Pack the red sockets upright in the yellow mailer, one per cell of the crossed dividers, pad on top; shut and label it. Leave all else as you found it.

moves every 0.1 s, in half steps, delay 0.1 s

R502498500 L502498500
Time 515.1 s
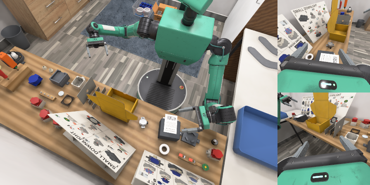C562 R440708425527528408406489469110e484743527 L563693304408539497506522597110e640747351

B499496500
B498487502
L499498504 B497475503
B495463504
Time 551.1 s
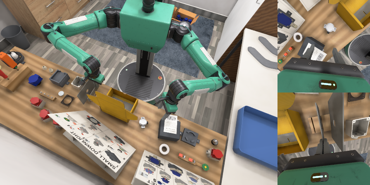C562 R440722371494600498409496541002e375671435 L539708321480596482483515597065e628692367

L409504552507532487500e423468465
L411508548507532485500e420466469
L410514544507532485500e416462472
L410520544507532485500e411468475
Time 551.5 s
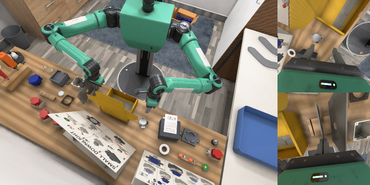C562 R440725370494600497409496542002e375672435 L519709331487599491509510599065e610686359

Re502498498 L411522542507532487500e404480482
L411528540507532487500e405474486
L418528535504530489500e406474492
L453520522501518492500e443496497
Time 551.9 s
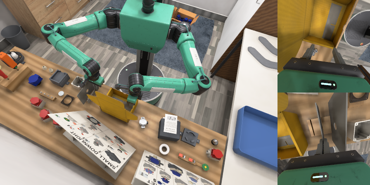C562 R439725370494600497409496542002e375672435 L499714340497600498534503594065e590679354

L486504508
L504500501
hold
hold
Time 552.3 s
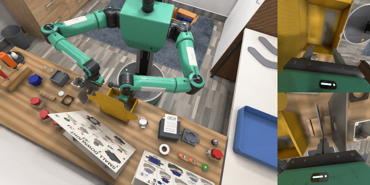C562 R440725370494600497409496542002e375671435 L492717342501600499541500591065e583678354

hold
R504498501 L504500501
hold
R504498501
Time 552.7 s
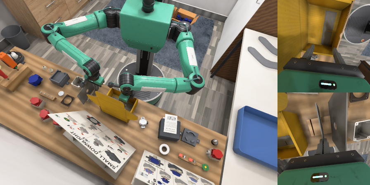C562 R440725370494600497409496542002e375671435 L492717342500600499541500591065e583678354

hold
hold
R502500502 L504518501
R500504502 L504538501
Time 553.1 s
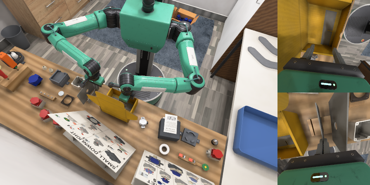C562 R440725370494600497409496542002e375671434 L493718342500600499541501591065e583678354

R500506502 L504546503502500500500
R500504502 L504542503
L504542503
R502500502 L504538503500498502500
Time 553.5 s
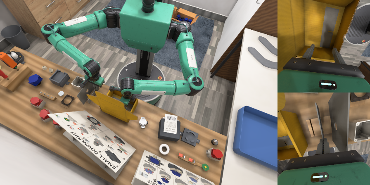C562 R439727370494600497409496542002e375672435 L493728342500600500541500591065e584683354

R502502502 L503536505
R502506502 L502534502
R502506502 L502532502
R502506500 L502530502
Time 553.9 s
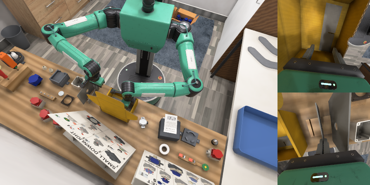C562 R439728370494600497409496542002e375672435 L493736343500600500540500592065e585687355

R502508500 L502518502
R502508502
R502508502
R502506502
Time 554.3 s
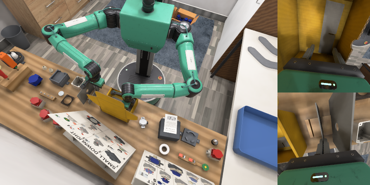C562 R439730370494600497409496542002e375673435 L493740343500600500540500592065e585690355

R502502500
R502500500
hold
hold
R502498502500500500518 L502502502
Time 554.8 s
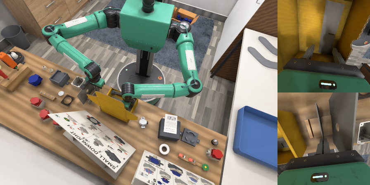C562 R439731370494600497409496542002e375674435 L493740343500600500540500592065e585690355

L504508503
L503510505498502500500
L503508505
L502508502500500500500
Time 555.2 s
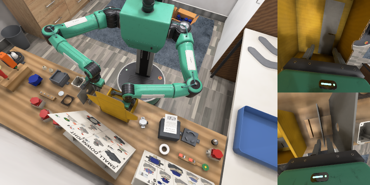C562 R439731370494600497409496542020e375674435 L494741343500600500541500591065e586690355

R502494500 L502510500
R502480500 L502512502
R504466503 L502510502
R506458503
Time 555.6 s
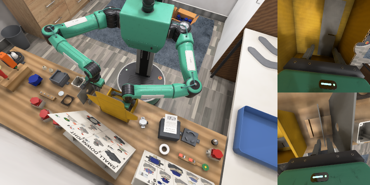C562 R439729370494600497409496542020e375673435 L494744343500600500541500591065e586692355

R504462503
R504476501
R502490500
hold
